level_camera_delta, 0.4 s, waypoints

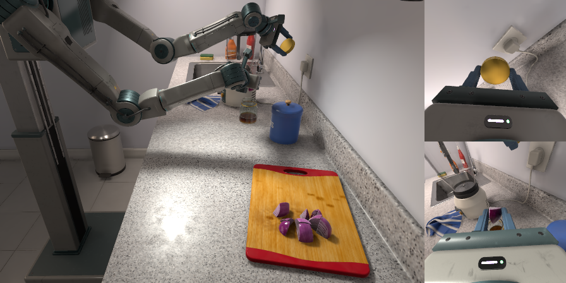R 153 352 1094, 41 37 83, 88 6 -47, 29. L 300 241 1227, 75 57 34, -34 77 -54, 63. Camera 529, 0 49 87, 100 0 0

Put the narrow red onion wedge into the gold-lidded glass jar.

R496524524482486501498 L500500500500500500490
